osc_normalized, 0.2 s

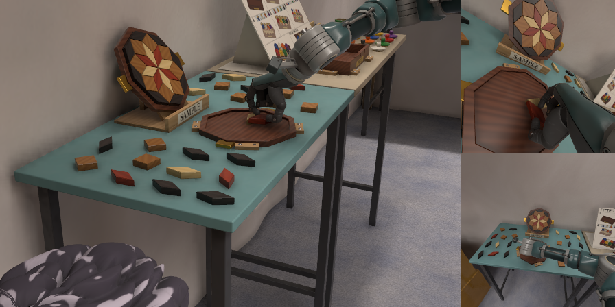R 600 -65 18, 11 -2 -99, 91 -40 11, 12, tips 18 28 107, 18 64 108, 6 45 62, -11 42 56, -22 42 51. Base. Camera 157 1147 479, 36 -85 -39, -92 -40 1

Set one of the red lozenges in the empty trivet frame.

[0.004, -0.004, -0.005, -0.028, -0.064, -0.010, 1.00, 0.000, 0.000, 0.000, 0.000, 0.000, 0.000, 0.000, 0.000, 0.000, 0.000, 0.000, 0.000, 0.000, 0.000, 0.000, 0.000, 0.000, 0.000]
